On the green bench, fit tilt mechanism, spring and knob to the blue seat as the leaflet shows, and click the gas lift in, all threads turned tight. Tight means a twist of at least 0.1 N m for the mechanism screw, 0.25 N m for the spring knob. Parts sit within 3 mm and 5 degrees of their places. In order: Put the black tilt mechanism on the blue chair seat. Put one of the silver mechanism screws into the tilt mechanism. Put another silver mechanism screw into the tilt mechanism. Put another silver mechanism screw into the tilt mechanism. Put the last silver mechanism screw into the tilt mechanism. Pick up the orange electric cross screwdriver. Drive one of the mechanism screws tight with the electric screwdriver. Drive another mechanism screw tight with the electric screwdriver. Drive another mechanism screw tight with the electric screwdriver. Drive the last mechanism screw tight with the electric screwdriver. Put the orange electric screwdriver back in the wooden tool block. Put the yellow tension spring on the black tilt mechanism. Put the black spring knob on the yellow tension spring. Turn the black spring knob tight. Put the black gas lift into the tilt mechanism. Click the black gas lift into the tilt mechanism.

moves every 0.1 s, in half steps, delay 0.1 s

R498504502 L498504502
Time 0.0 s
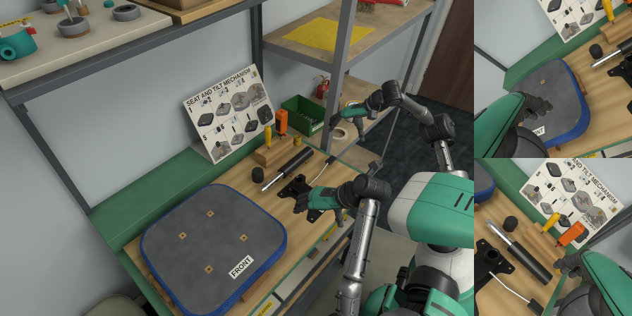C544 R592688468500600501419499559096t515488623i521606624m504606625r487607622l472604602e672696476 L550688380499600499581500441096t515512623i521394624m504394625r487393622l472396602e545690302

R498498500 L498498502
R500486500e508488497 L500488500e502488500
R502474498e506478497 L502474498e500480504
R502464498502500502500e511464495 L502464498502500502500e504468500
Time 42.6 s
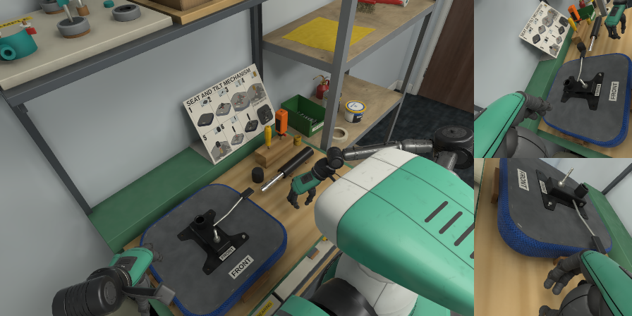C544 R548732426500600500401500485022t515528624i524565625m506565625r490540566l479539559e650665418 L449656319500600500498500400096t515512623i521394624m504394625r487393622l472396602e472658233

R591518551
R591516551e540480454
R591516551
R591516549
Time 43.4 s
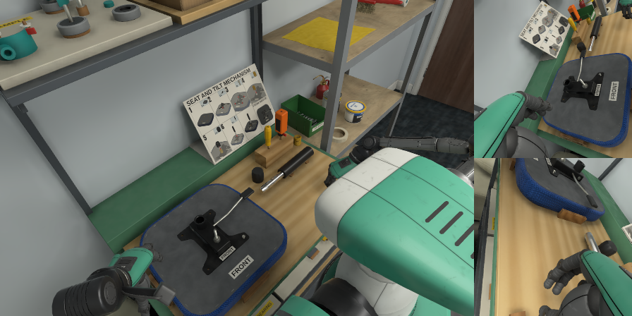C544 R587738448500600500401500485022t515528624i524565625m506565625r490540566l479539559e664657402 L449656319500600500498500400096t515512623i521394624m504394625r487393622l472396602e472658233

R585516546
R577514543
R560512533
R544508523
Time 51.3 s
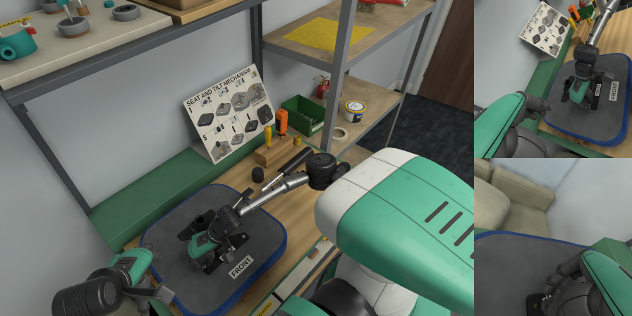C544 R461729367500600500401500485003t515537625i523556625m507555626r490542559l478540554e558683416 L449656319500600500498500400096t515512623i521394624m504394625r487393622l472396602e472658233

R514512498
R508512499
R502512500
R498512502
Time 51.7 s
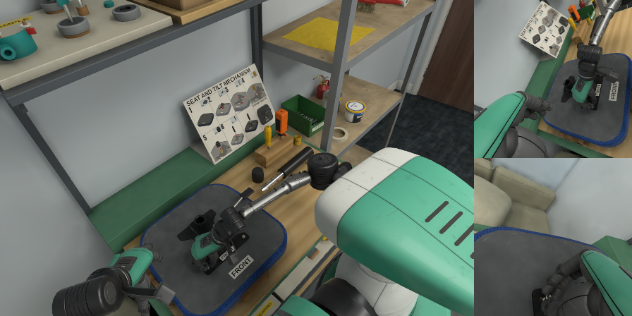C544 R463731367500600500401500485003t515537625i523556625m507555626r490542559l478540554e559684417 L449656319500600500498500400096t515512623i521394624m504394625r487393622l472396602e472658233

hold
hold
hold
R500504500
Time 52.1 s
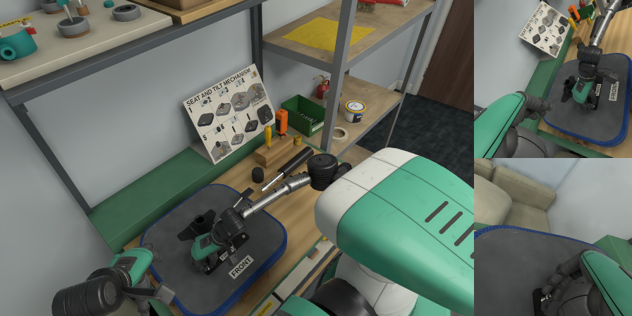C544 R463732367500600500401500485003t515537625i523556625m507555626r490542559l478540554e559685417 L449656319500600500498500400096t515512623i521394624m504394625r487393622l472396602e472658233

R500508500
hold
hold
hold
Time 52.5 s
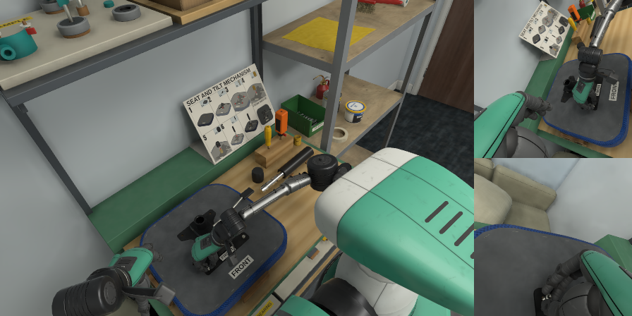C544 R463732367500600500401500485003t515537625i523556625m507555626r490542559l478540554e559685417 L449656319500600500498500400096t515512623i521394624m504394625r487393622l472396602e472658233

R500504500
R500506500t500504498i500498499
R500506500t500501500i500499500m500499500
Rt500499500i500501500m500501500
Rt500499500i500502500m500502500
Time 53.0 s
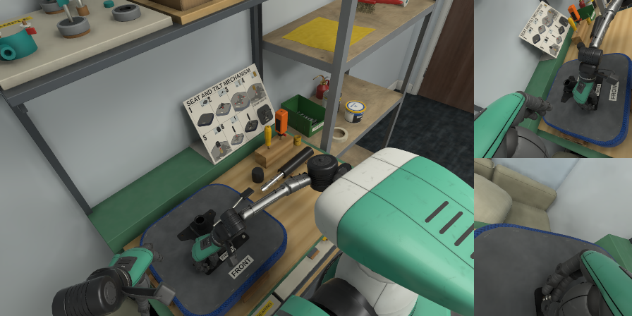C544 R463733367500600500401500485004t515536625i524556625m507554625r490542559l478540554e559685417 L449656319500600500498500400096t515512623i521394624m504394625r487393622l472396602e472658233

Rt500499500i500503500m500503500
Rt500498500i500503500m500503500
Rt500495500i500506500m500507500r500500501l500500501
Rt500494499r500500502l500499502
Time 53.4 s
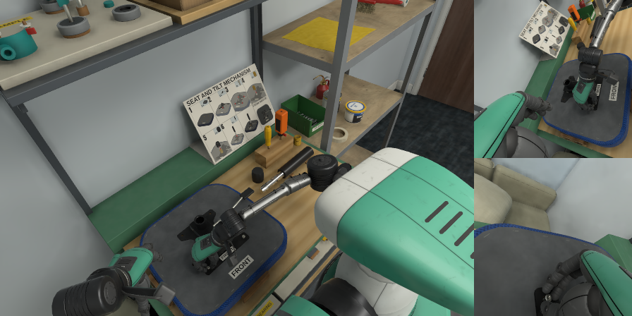C544 R463733367500600500401500485008t515535625i524559625m507557626r490542559l478540554e559685417 L449656319500600500498500400096t515512623i521394624m504394625r487393622l472396602e472658233

Rt500494499l501498503
Rt500498500r500500502l501499503
Rr500500502l501499503
Rt500501500
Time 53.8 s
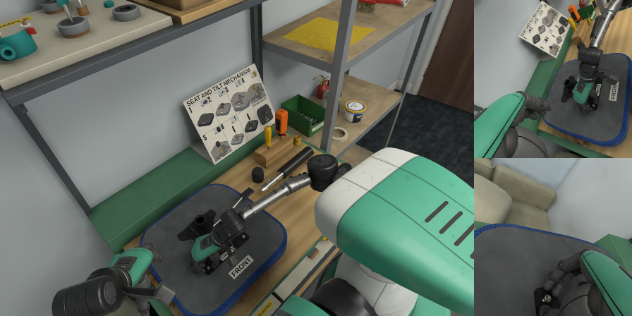C544 R463733367500600500401500485019t515529624i524563625m507563625r490542562l479539557e559685417 L449656319500600500498500400096t515512623i521394624m504394625r487393622l472396602e472658233

Rt500501500r499500502
Rl500500501
hold
R502500500t500498500i500502500m500502500r500499501l500501501
R502480500
R505458505
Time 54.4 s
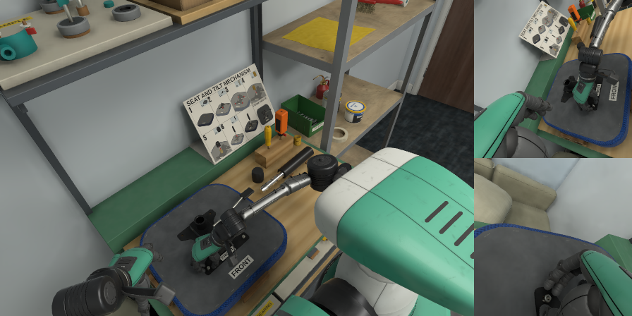C544 R463733367500600500401500485020t515529624i524564625m507564625r490541565l479539559e559685417 L449656319500600500498500400096t515512623i521394624m504394625r487393622l472396602e472658233

R524444515r500499501e517466524
R549446530
R573468545
R588498555
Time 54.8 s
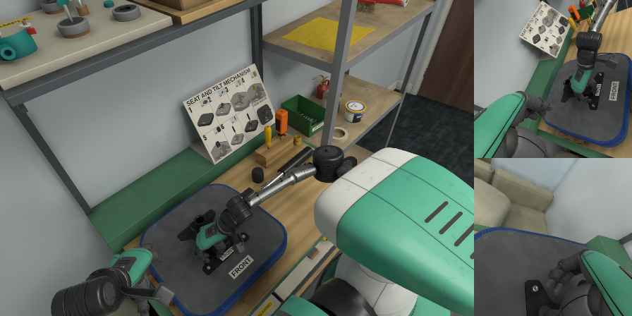C544 R470721372500600500401500485022t515528624i524565625m507565625r490540566l479539560e564680422 L449656319500600500498500400096t515512623i521394624m504394625r487393622l472396602e472658233

R596516558
R596518558
R596518558e609490531
R596518558e612484523
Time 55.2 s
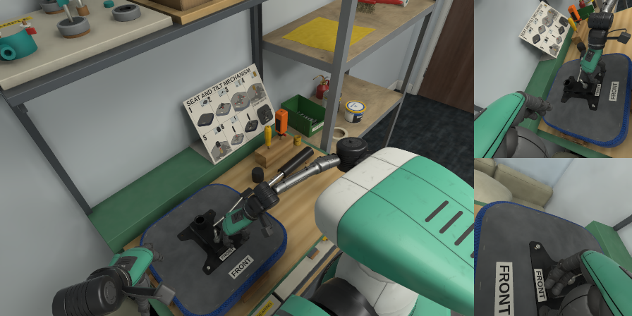C544 R489723384499600500401499485022t515528624i524565625m507565625r490540566l479539560e584681431 L449656320500600500498500400096t515512623i521394624m504394625r487393622l472396602e472658233

R596518558
R596518558
R596518558
R594518558
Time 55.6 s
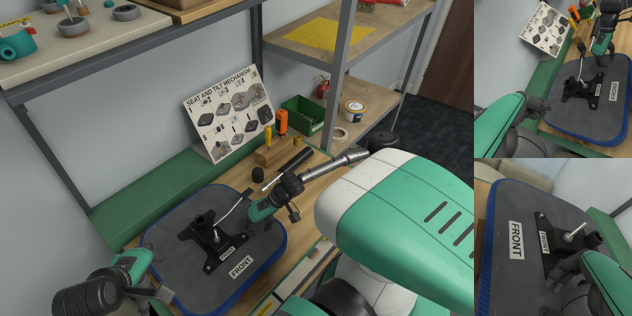C544 R509727396499600501401500485022t515528624i524565625m507565625r490540566l479539560e609679434 L449656320500600500498500400096t515512623i521394624m504394625r487393622l472396602e472658233

R594518558498500498500
R594518558
R594516556
R594516556
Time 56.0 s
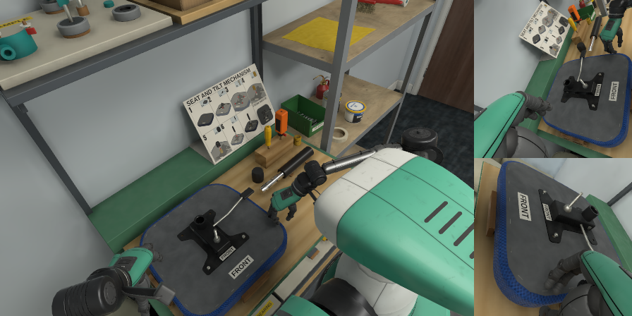C544 R529730409500600500401500485022t515528624i524565625m507565625r490540566l479539560e633673428 L449656320500600500498500400096t515512623i521394624m504394625r487393622l472396602e472658233

R592518557
R594518558
R594516558
R594516558498498500500
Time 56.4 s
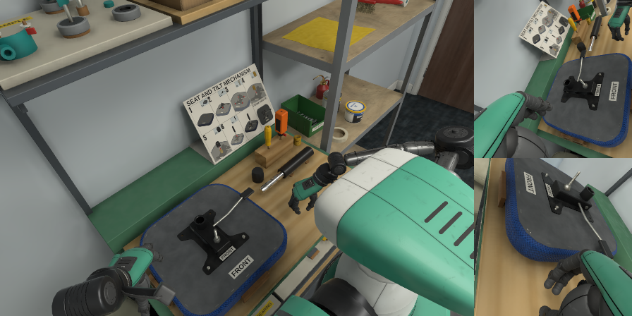C544 R549733421500600501401500486022t515528624i524565625m507565625r490540566l479539560e651665417 L449656319500600500498500400096t515512623i521394624m504394625r487393622l472396602e472658233

R592518557e546472449
R592518557
R592516555500500500500
R594518556
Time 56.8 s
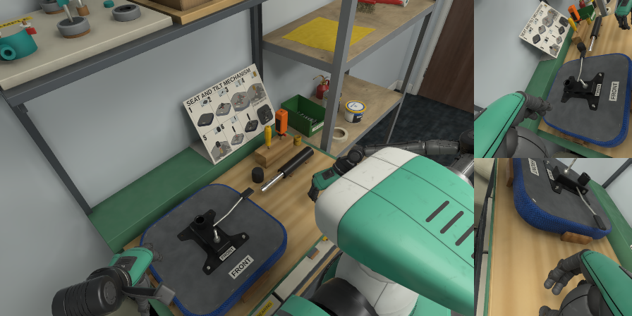C544 R568736434500600500401500485022t515528624i524565625m507565625r490540566l479539560e661658407 L449656319500600500498500400096t515512623i521394624m504394625r487393622l472396602e472657233

R594516558
R592516557
R588516555
R583516550
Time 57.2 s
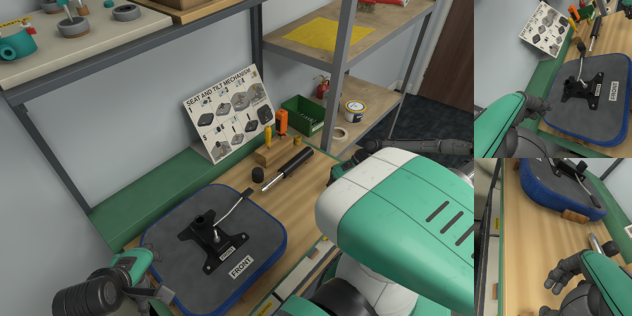C544 R588739446500600500401500485022t515528624i524565625m507565625r490540566l479539560e665656400 L449656319500600500498500400096t515512623i521394624m504394625r487393622l472396602e472658233

R566514540
R545510528
R523506513
hold
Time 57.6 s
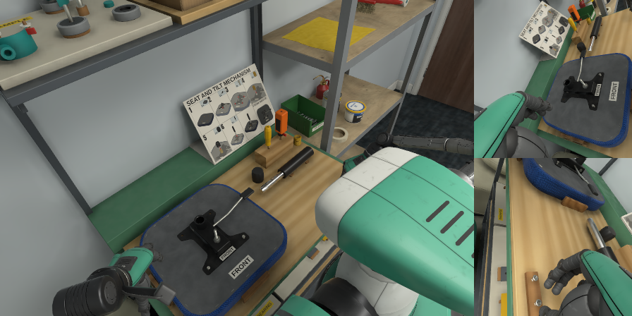C544 R600741453500600500401500485022t515528624i524565625m507565625r490540566l479539560e666656399 L449656320500600500498500400096t515512623i521394624m504394625r487393622l472396602e472658233

R500502500500500500500
hold
hold
R500514500
R500528498
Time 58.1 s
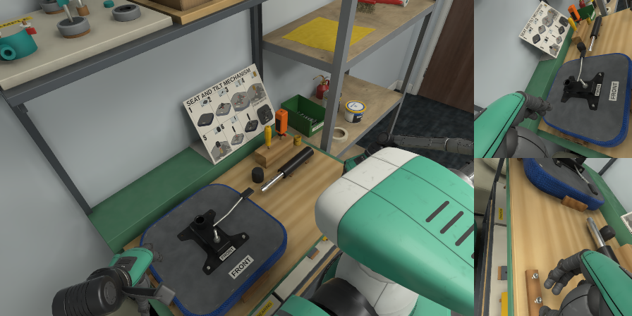C544 R601741454500600500401500485022t515528624i524565625m507565625r490540566l479539560e666656399 L449656319500600500498500400096t515512623i521394624m504394625r487393622l472396602e472658233

R500534498
R500530498
R500526498
R500520498
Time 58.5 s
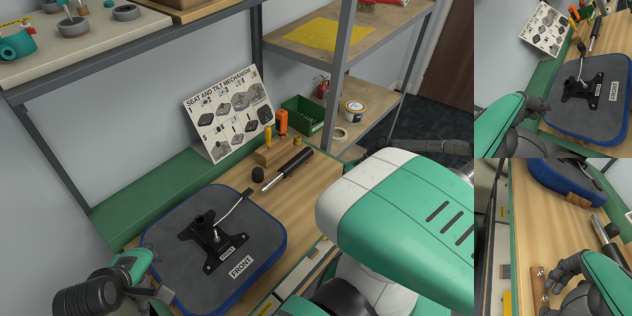C544 R601747453500600500401500485022t515528624i524565625m507565625r490540566l479539560e665658401 L449656320500600500498500400096t515512623i521394624m504394625r487393622l472396602e472658233

R500512500
R500506500
hold
Rm500501500
Rt500503500i500498500m500497500
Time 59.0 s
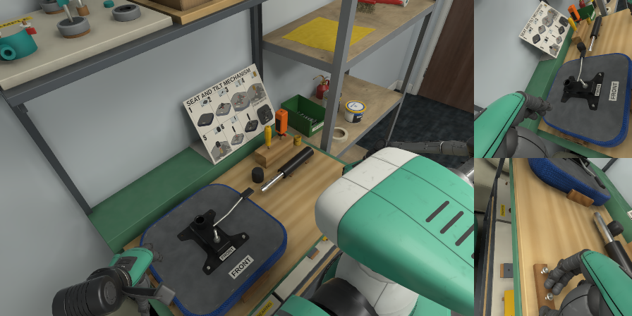C544 R601749453500600500401500485022t515528624i524565625m507565625r490540566l479539560e664658402 L449656319500600500498500400096t515512623i521394624m504394625r487393622l472396602e472658233

Rt500505500i500496500m500495500
hold
Rt500505500i500496500m500495500
Rt500504500i500496500m499500500
Rt500504500i500496500m500502500
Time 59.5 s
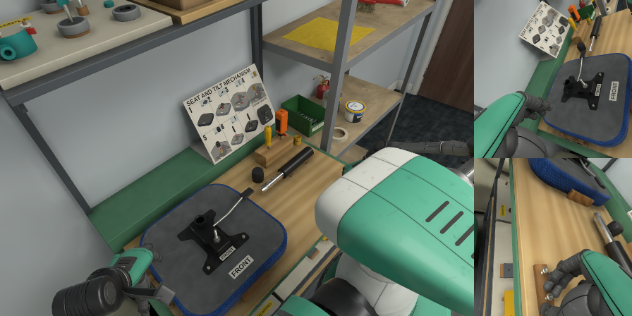C544 R601749453500600500401500485013t515533624i524561625m507560625r490540566l479539560e664658402 L449656319500600500498500400096t515512623i521394624m504394625r487393622l472396602e472658233

Rt500504500i500496500
Rt500505500i500496500m500501500
Rt500505500i500495500
Rt500505500i500495500
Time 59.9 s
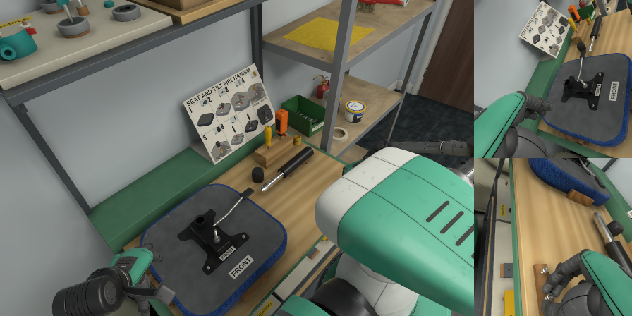C544 R601749453500600500401500485007t515537625i524557625m507562625r490540566l479539560e664658402 L449656319500600500498500400096t515512623i521394624m504394625r487393622l472396602e472658233

Rt500505500i500495500
Rt501505498i499499499m500498499
Rt501509496i499498498m500496498r500500498l500500498
Rt501511495i499497498m500494498r500500497l501500497
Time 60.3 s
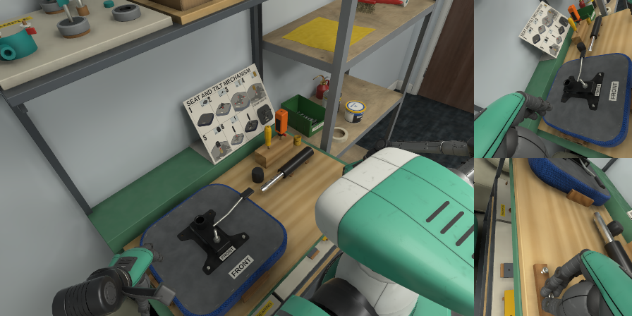C544 R601749453500600500401500485002t515540625i524552626m506562625r490540566l479539560e664658402 L449656319500600500498500400096t515512623i521394624m504394625r487393622l472396602e472658233

hold
Rt500508497m500494498r500500497l501501497
Rr500500497
Rt499507497m500493497l500500498
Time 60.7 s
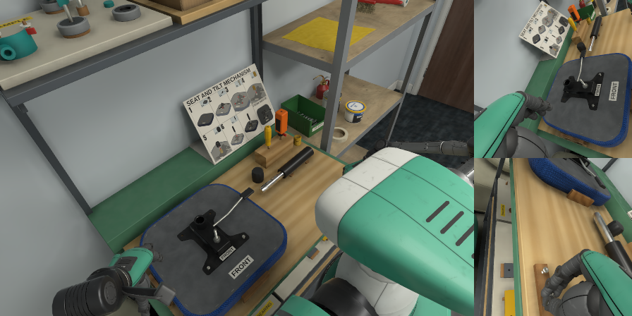C544 R601749453500600500401500485000t516543623i523550624m506561625r490540563l479540557e664658402 L449656319500600500498500400096t515512623i521394624m504394625r487393622l472396602e472658233

Ri499500500r500501497l500500498
R498500502t498507498i500501500m500495498l500500498
R500480502t498505498i500502500r500501497l500501498
R496454500t498504499i501502501l500501498e513494477
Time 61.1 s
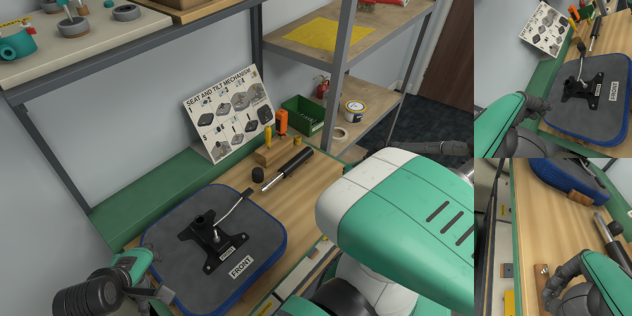C544 R601749453500600500401500485000t516542623i523550624m507561625r490541559l479540554e664658402 L449656319500600500498500400096t515512623i521394624m504394625r487393622l472396602e472658233

R485430494m499496498r500501498
R467420490t499502500i500502501
R440430483t499501500m500497499r500501501l501500501
R415452474r500500502
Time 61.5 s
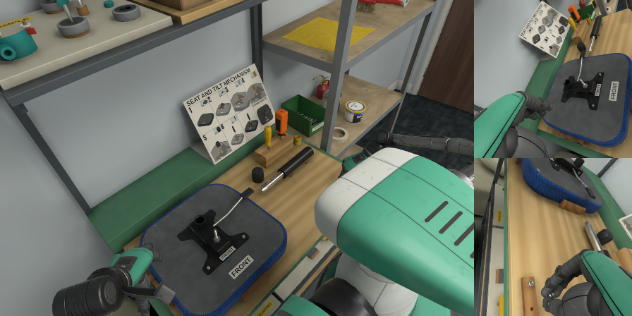C544 R597736452500600500401500485000t515542624i524552625m506561625r490542557l478541552e667656397 L449656319500600500498500400096t515512623i521394624m504394625r487393622l472396602e472658233

R399472470t499502499l501499502
R393484469500500500500r500500502
R393490467
R393488465
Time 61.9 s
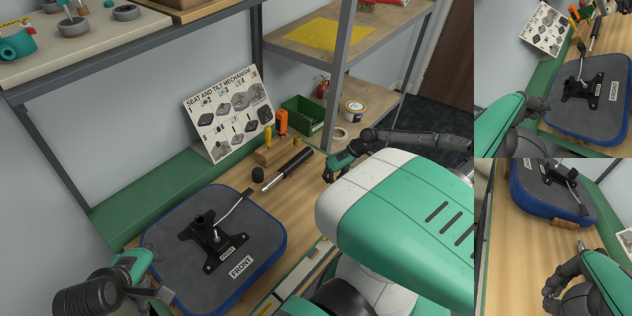C544 R578728446500600500401500485001t514541624i523553625m506561625r490542559l479540554e664656403 L449656319500600500498500400096t515512623i521394624m504394625r487393622l472396602e472658233

R393488465
R393488467500500500500
R395488467
R395488467
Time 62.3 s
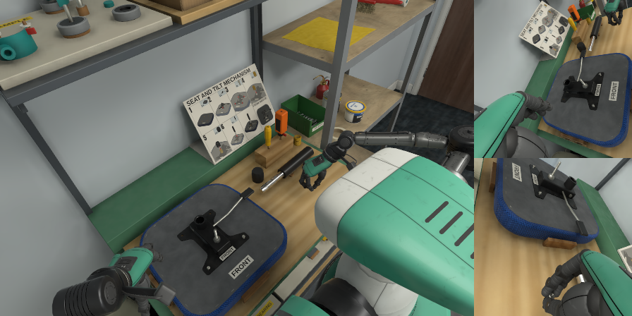C544 R555725438500600500401500485001t514541624i523553625m506561625r490542560l479540554e655661414 L449656319500600500498500400096t515512623i521394624m504394625r487393622l472396602e472658233

R393486467
R393486467e417526553
R393488467
R393488467502500500500
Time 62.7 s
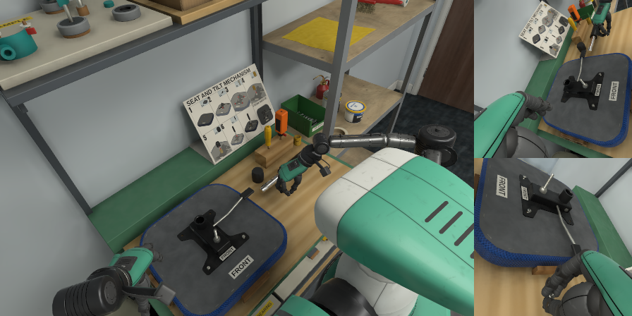C544 R532722431500600499401500485001t514541624i523553625m506561625r490542560l479540554e639669426 L449656320500600500498500400096t515512623i521394624m504394625r487393622l472396602e472658233

R393488467t500503499m500496498
R395488467
R395488467
R393488467e394502512
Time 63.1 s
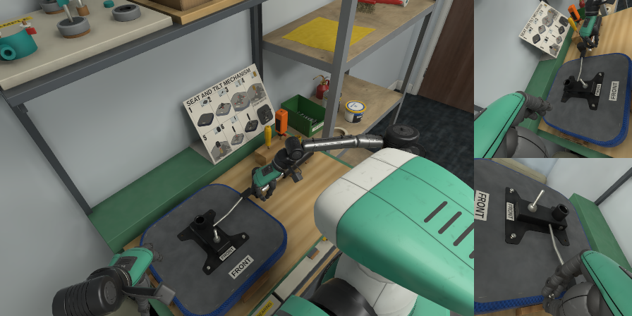C544 R510718424501600500401501485001t515541624i523553625m507561625r490542560l479540554e618673433 L449656320500600500498500400096t515512623i521394624m504394625r487393622l472396602e472658233

R393486467e393496503
R393486467e394494495
R395488467502500502500
R395488467
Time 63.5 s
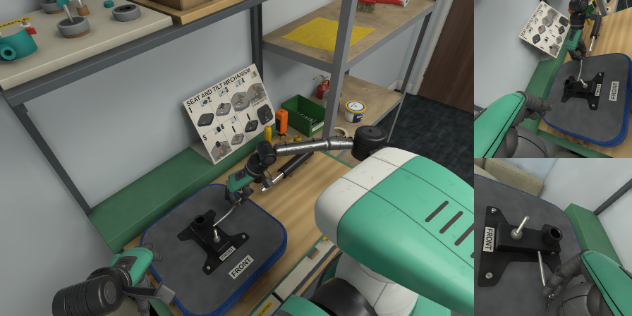C544 R487715417501600499401501485001t515540624i523553625m507561625r490542560l479540554e594673434 L449656320500600500498500400096t515512623i521394624m504394625r487393622l472396602e472658233

R393488469
R393488469
R393488469
R393486467e400480442
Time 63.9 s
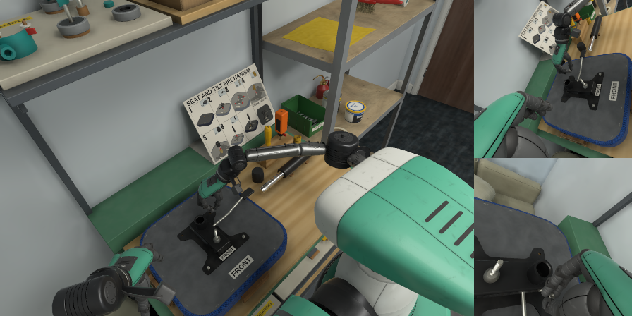C544 R465712410501600499401501485001t515540624i523553625m507561625r490542560l479540554e571673428 L449656320500600500498500400096t515512623i521394624m504394625r487393622l472396602e472658233

R393488467e400474430
R397496470
R418534476e425492423
R443568485e449510436
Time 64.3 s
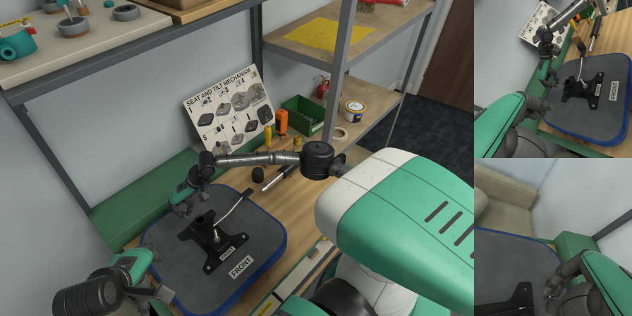C544 R443710402501600499401501484001t515540624i523553625m507561625r490542560l479540554e550669413 L449656320500600500498500400096t515512623i521394624m504394625r487393622l472396602e472658233

R472580497e474522463
R492574503e492526483
R501558506
R502538504
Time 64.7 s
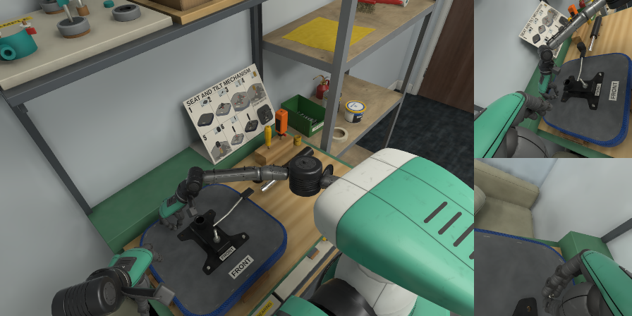C544 R435724400501600500401501485001t515540624i523553625m507561625r490542560l479540554e542673403 L449656319500600500498500400096t515512623i521394624m504394625r487393622l472396602e472658233

R502520500
hold
hold
R500502502
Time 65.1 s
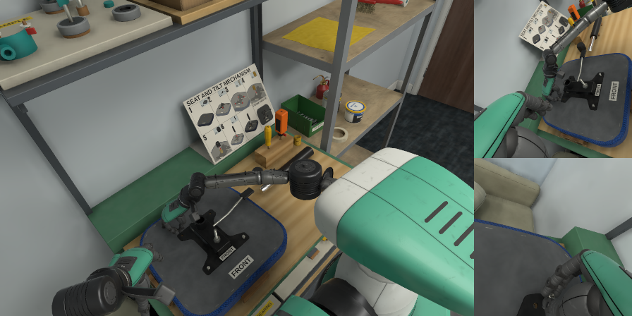C544 R435729400500600500401500485001t515540624i523553625m507561625r490542560l479540554e542675402 L449656319500600500498500400096t515512623i521394624m504394625r487393622l472396602e472658233

hold
hold
R506504497
R513506493
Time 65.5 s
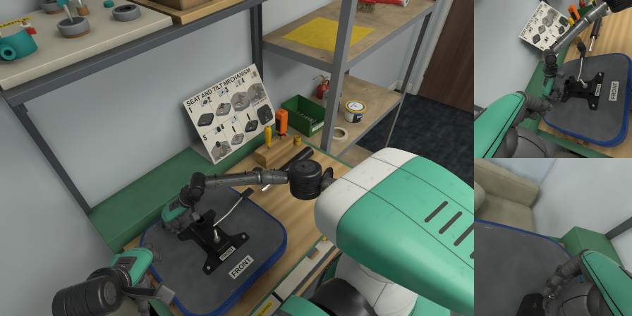C544 R435729400500600500401500485001t515540624i523553625m507561625r490542560l479540554e542675402 L449656319500600500498500400096t515512623i521394624m504394625r487393622l472396602e472658233

R517510494
R517510494
R510510497
R502510500
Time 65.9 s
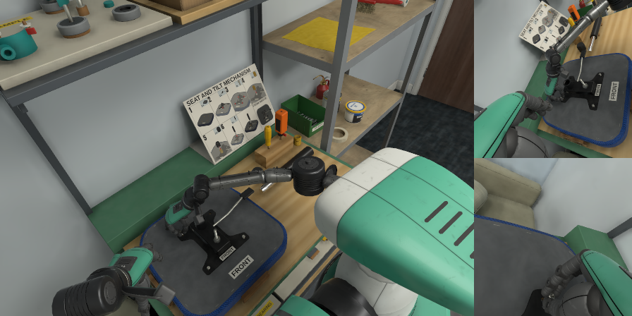C544 R438730399500600500401500485001t515540624i523553625m507561625r490542560l479540554e545676406 L449656320500600500498500400096t515512623i521394624m504394625r487393622l472396602e472658233

R498510500
R498508502
R498506502
hold
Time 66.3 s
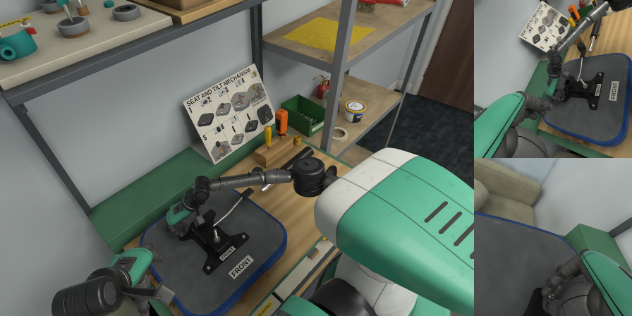C544 R438732399500600500401500485001t515540624i523553625m507561625r490542560l479540554e546677406 L449656319500600500498500400096t515512623i521394624m504394625r487393622l472396602e472658233

R500502500
hold
hold
R500504500
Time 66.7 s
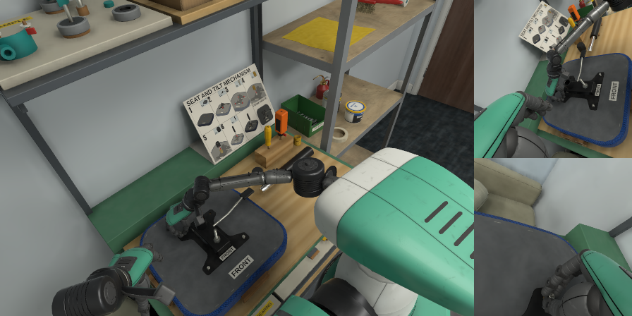C544 R438732399500600500401500485001t515540624i523553625m507561625r490542560l479540554e545677406 L449656319500600500498500400096t515512623i521394624m504394625r487393622l472396602e472658233

R500508500
hold
hold
hold
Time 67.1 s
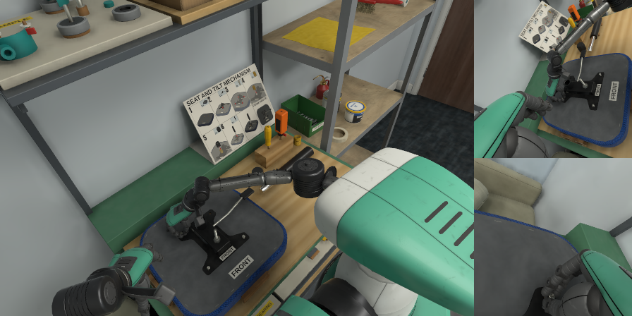C544 R438733399500600500401500485001t515540624i523553625m507561625r490542560l479540554e545678406 L449656319500600500498500400096t515512623i521394624m504394625r487393622l472396602e472658233

R500504500
R500506500t500502499m500498499
R500506500t500501500m500499500
Rt500499500m500501500
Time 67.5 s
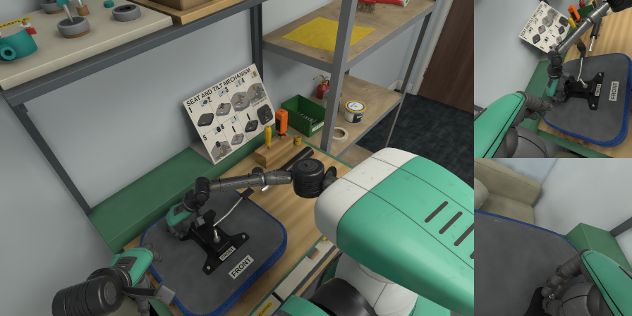C544 R438733399500600500401500485002t515540624i523553625m507561625r490542560l479540554e545678405 L449656319500600500498500400096t515512623i521394624m504394625r487393622l472396602e472658233

Rt500499500i500501500m500502500
Rt500499500i500502500m500503500
Rt500498500i500503500m500503500
Rt500492500i500509500m500506500r500500501l500500501
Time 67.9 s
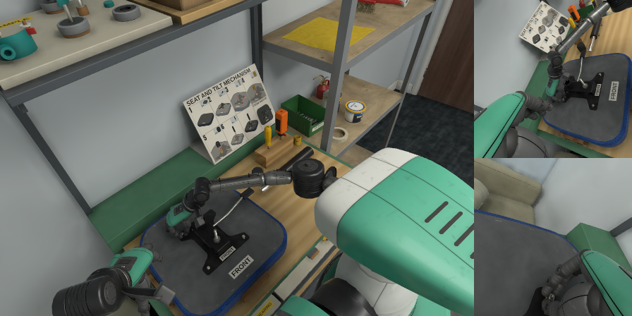C544 R438733399500600500401500485005t515538624i523554625m507563625r490542560l479540554e545678405 L449656319500600500498500400096t515512623i521394624m504394625r487393622l472396602e472658233

Rt500491499i500509500m500504500r500500502l500500502
Rt500490499i500506500m500501500r500500503
Rt500495500m500498501l500500502
Rt500499501i501501501m500496501r500500502
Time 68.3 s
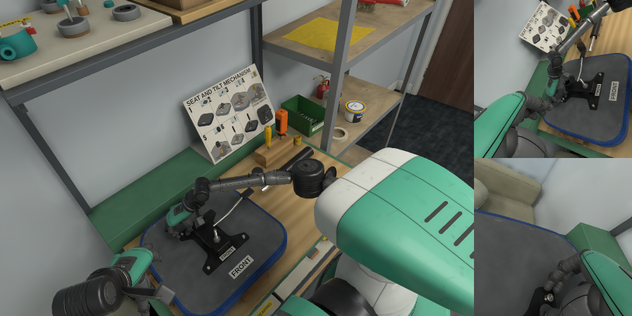C544 R438733399500600500401500485021t515529624i523562625m507567625r490542562l479540556e545678405 L449656320500600500498500400096t515512623i521394624m504394625r487393622l472396602e472658233

Rt500502501r500500502l500500502
hold
Rm500499500
Rr500499501l500500501
R502500500t500498500i500502500m500501500
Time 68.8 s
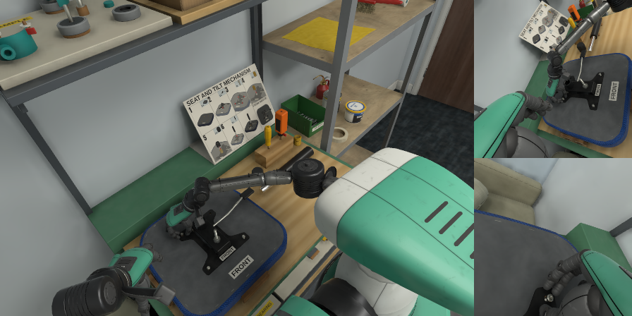C544 R438733399500600500401500485018t515530625i524563626m507563625r490542564l478540558e545678405 L449656319500600500498500400096t515512623i521394624m504394625r487393622l472396602e472658233

R502480500m499502500l500499501
R500456502r500499501
R504426502m500501500
R514410504e515450528
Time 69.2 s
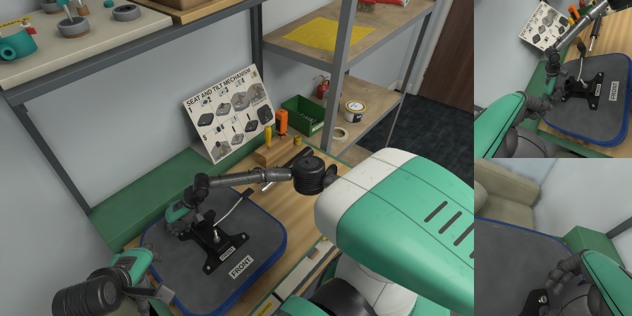C544 R438727399500600500401500485022t515528625i524565626m506565626r490540566l478539559e546676407 L449656320500600500498500400096t515512623i521394624m504394625r487393622l472396602e472658233

R539410511l501500500
R564424520
R587456527
R601486530
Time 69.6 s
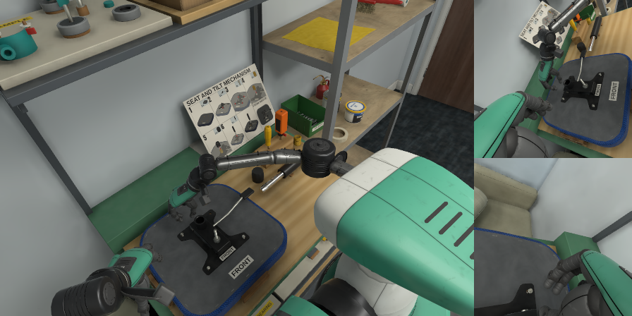C544 R447709402499600500401500485022t515528625i524565626m506565626r490540566l479539559e553667416 L449656319500600500498500400096t515512623i521394624m504394625r487393622l472396602e472658233

R607512533e599500562
R607524531e601502552
R607530531e602506542
R607532531
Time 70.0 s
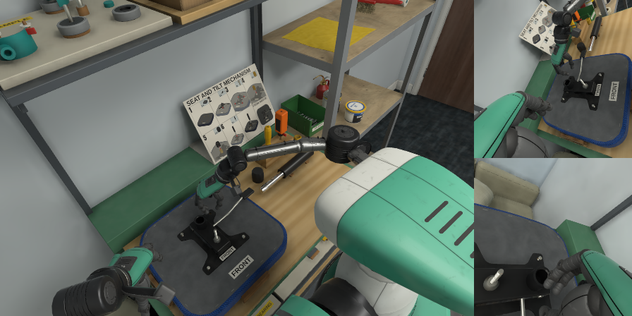C544 R469711409499600501401499485022t515528625i524565626m506565626r490540566l479539559e574667430 L449656320500600500498500400096t515512623i521394624m504394625r487393622l472396602e472658233

R605530531
R607530531
R607530531
R607530531
